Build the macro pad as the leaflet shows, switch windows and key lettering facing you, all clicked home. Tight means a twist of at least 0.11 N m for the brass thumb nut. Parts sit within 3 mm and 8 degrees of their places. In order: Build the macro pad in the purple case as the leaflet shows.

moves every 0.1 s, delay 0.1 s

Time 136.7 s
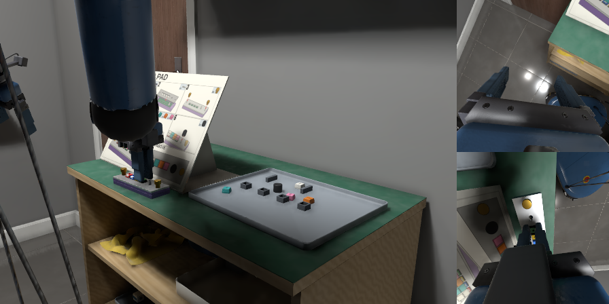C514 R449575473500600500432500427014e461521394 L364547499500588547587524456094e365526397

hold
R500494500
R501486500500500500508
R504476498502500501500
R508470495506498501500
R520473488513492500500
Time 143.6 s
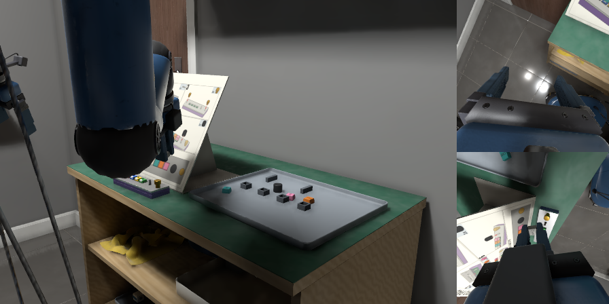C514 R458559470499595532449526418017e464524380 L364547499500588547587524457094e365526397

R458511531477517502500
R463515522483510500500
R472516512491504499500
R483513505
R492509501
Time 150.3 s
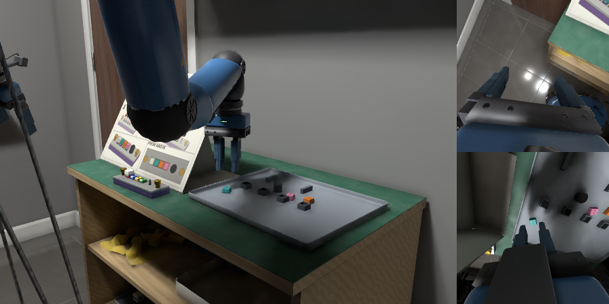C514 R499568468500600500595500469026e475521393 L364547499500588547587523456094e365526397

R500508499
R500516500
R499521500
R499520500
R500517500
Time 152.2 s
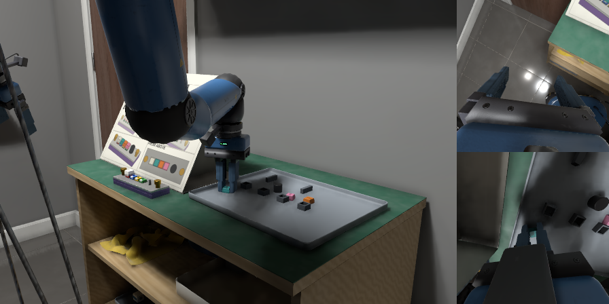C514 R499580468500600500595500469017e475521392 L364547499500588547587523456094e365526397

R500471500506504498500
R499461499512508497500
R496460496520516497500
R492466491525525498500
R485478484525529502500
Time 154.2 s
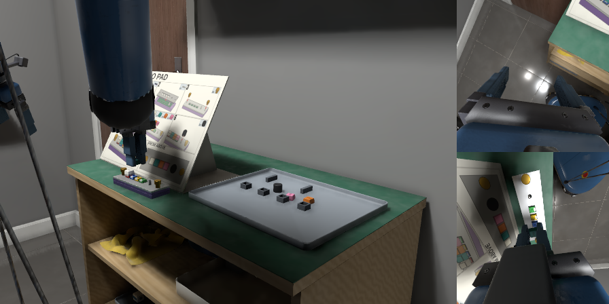C514 R442568479501600499431500427017e458517401 L363548499500588547587523456094e365526397

R500500500
hold
hold
hold
hold
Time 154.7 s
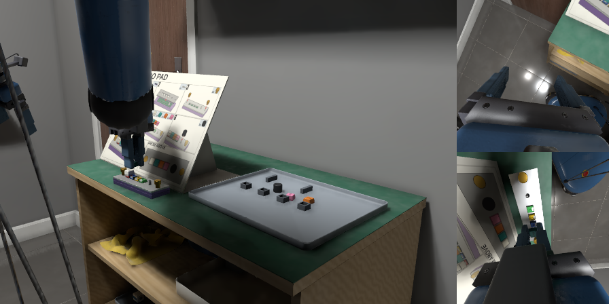C514 R442569479500600500431500427017e458518401 L364548499500588547587523456094e365526397

R500502500499500501500
R500506500498500503500
R500509500497500503500
R501511500498500502500
R500509500499500501500
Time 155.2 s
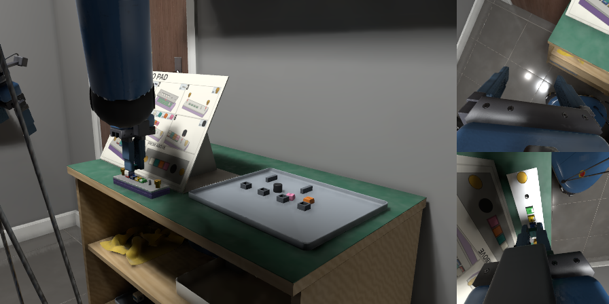C514 R442572479497600497431495427017e459517403 L364547499500588547587524456094e365526397

R500508499
R500506499
R500506500
R500507500
R500509500
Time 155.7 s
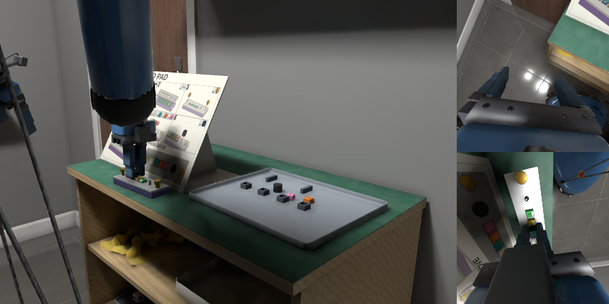C514 R442575479496600496431495427017e459517403 L364547499500588547587524456094e365526397

hold
hold
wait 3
R500506501
R500503501
R500501501
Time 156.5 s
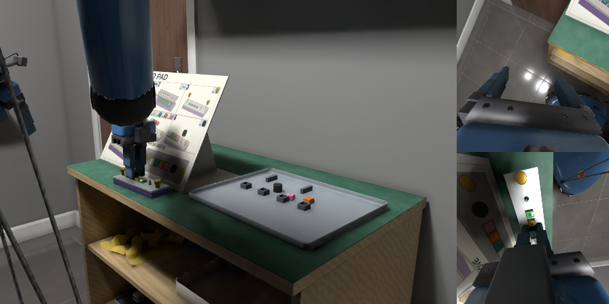C514 R442575479496600496432495427017e459517403 L364547499500588547587524457094e365526397

R500500501500500500510
R500500501500500500509
hold
hold
hold
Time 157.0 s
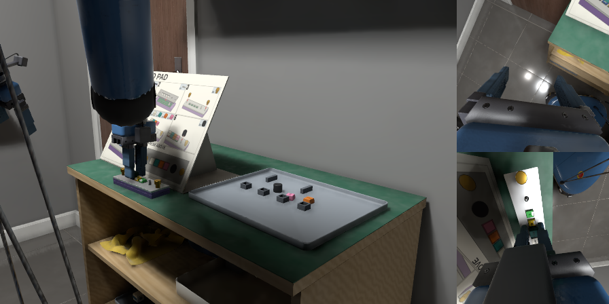C514 R442575479496600496432494427026e459517403 L364547499500588547587524457094e365526397

hold
hold
hold
R500493499
R500485499501500500495
R504475497503500500500
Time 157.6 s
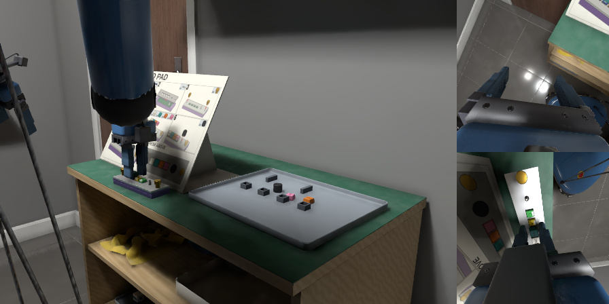C514 R442573479496600496431495427026e459517403 L364547499500588547587523456094e365526397

R511470494507500501500
R523474487515501501500
R535480479522502501500
R543487474527502499500
R549493471528502497500
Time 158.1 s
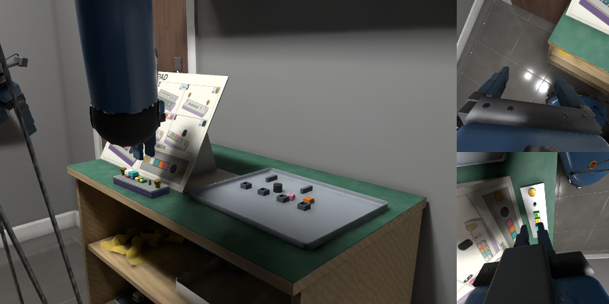C514 R454559472495597523430513430021e465525377 L364548499500588547587523456094e365526397

R553496471520503494500
R556498473510504492500
R559500478503504492500
R561501483500504492500
R563501488499504491500
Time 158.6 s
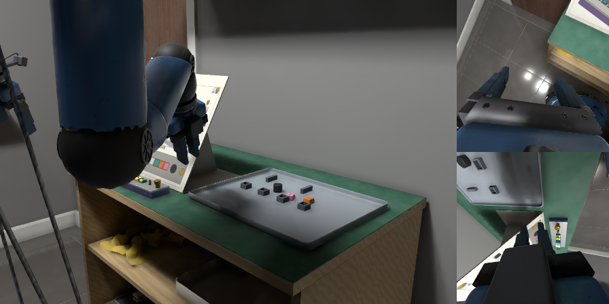C514 R484558458508589546430538439021e464525355 L363547499500588547587523456094e365526397

R564500492497504492500
R564501494491504496500
R563504496484503500500
R561507496478503506500
R559509494474503510500
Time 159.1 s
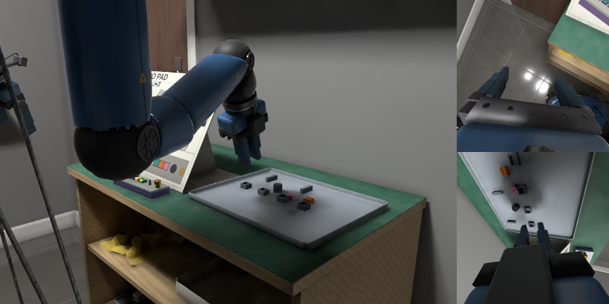C514 R517559454515594530429531437021e472525374 L363547499500588547587523456094e365526397

R553512493478501511500
R544515493485501509500
R530515493491501505500
R517511495496500502500
R507506498
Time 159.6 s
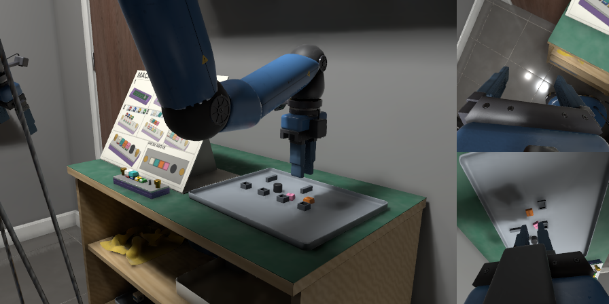C514 R541567451500600500425500434021e489519391 L364547499500588547587524456094e365526397

hold
hold
R500500500
hold
hold
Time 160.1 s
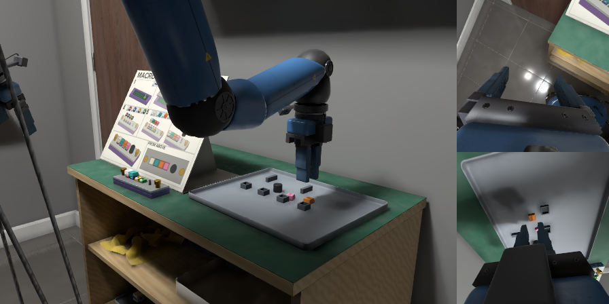C514 R542568450500600500425500434021e489519391 L364547499500588547587524456094e365526397

hold
R500503500
R500508500
R501516500
R501521500
R500520500
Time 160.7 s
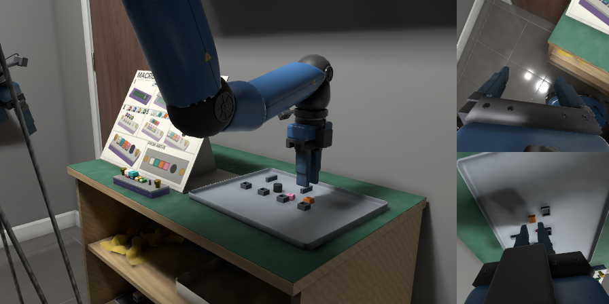C514 R542573450500600500425500434021e489519391 L364547499500588547587523456094e365526397

R500516500
R500512500
R500508500
hold
hold
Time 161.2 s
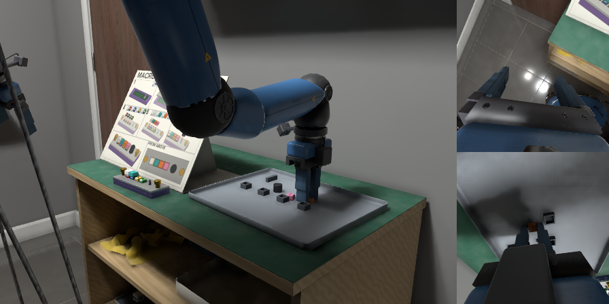C514 R542580450500600500425500434021e489519391 L364547499500588547587523456094e365526397

R500500500501499500479
hold
R500500499500500500500
hold
hold
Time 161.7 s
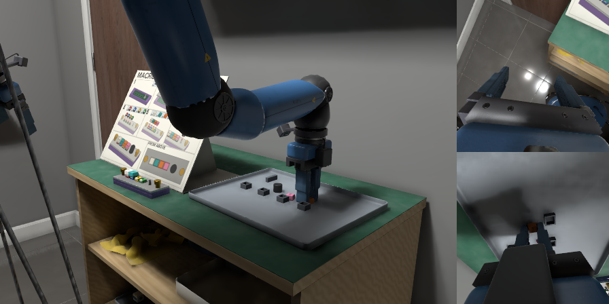C514 R542580450500600500425500433018e489519390 L364547499500588547587524456094e365526397

hold
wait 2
R499492500
R499483500
R496472500502498498500
R490464500506494495500
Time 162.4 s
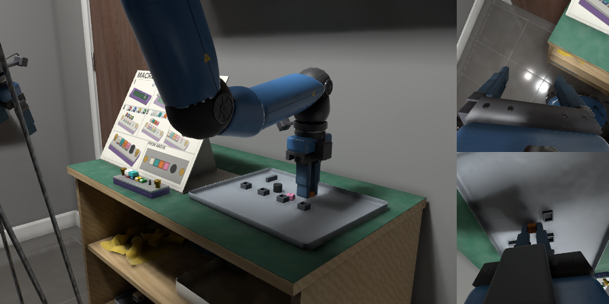C514 R541573450501600502426502433017e488519389 L364547499500588547587524456094e365526397

R478465499510483489500
R466471498513471485500
R458479497513461481500
R455486497512455478500
R451492496507451479500
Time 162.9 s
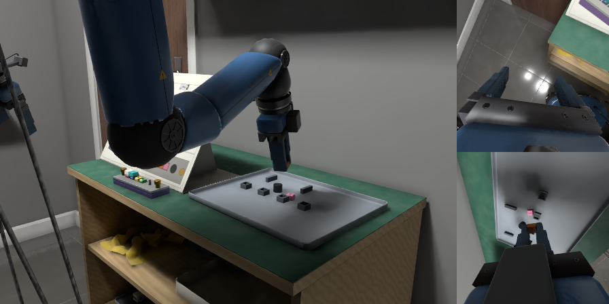C514 R523559450521593530480534408017e468526367 L363547499500588547587523456094e365526397

R447496496501449480500
R444499498497449482500
R442500500494448484500
R442501505493448484500
R443501511494448484500
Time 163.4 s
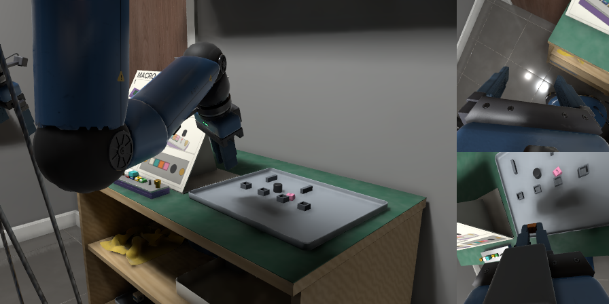C514 R492558449514589544573520435017e462524349 L364547499500588547587524456094e365526397

R445501518495448484500
R448501524495448485500
R453501529490449486500
R458503532484450486500
R460505532479451488500
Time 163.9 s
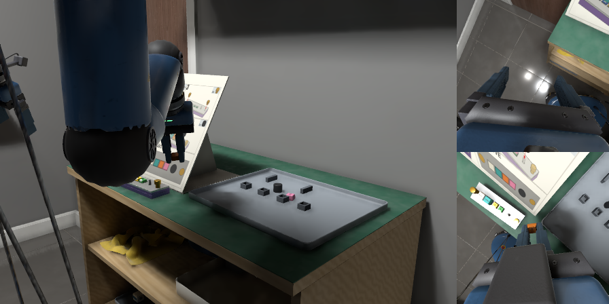C514 R466559462500594534597491525017e466526366 L364547499500588547587524457094e365526397

R461508531476455491500
R462513527479467494500
R465517521484480497500
R474517513491490499500
R485513505497497500500
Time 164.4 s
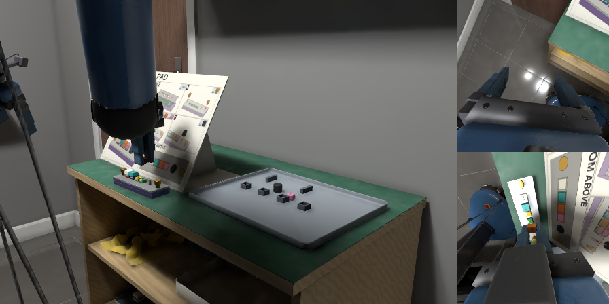C514 R447567476500600500568500573017e460519397 L363548499500588547587523456094e365526397

R494507501
hold
hold
hold
hold
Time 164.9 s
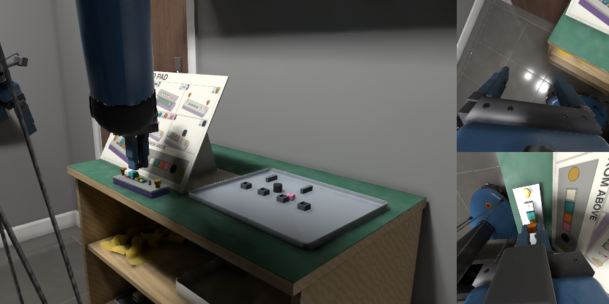C514 R445568476500600500568500573017e460519398 L364547499500588547587524456094e365526397

hold
hold
R501502500498500501500
R501505499497500503500
R500509499497500503500
R500511500497500503500
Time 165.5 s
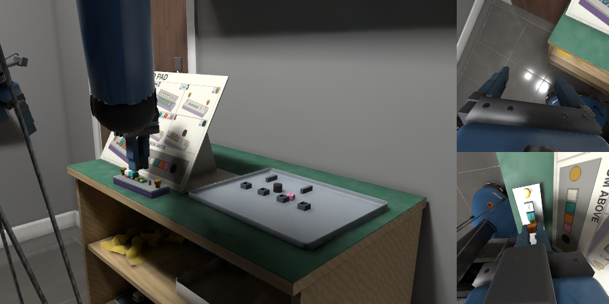C514 R445570476497600497568504573017e460519399 L364547499500588547587523456094e365526397

R500509500
R501507500
R500507499
R500506500
R500506500
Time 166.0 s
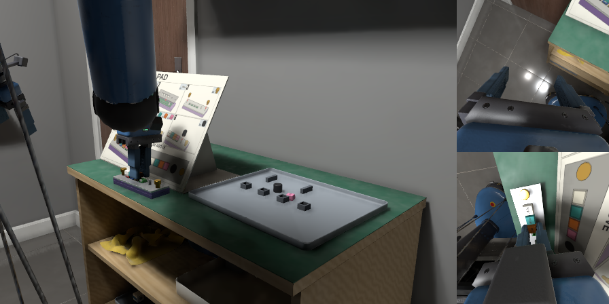C514 R445574476495600495568507573017e461518400 L364547499500588547587524456094e365526397

R500508500
hold
hold
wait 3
R500505500
R500503500
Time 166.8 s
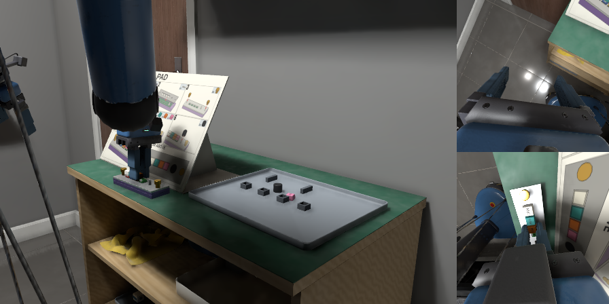C514 R445575476495600495568507573017e461518400 L364547499500588547587524457094e365526397

R500501500
R500500500500500500510
R500499500500500500509
hold
hold
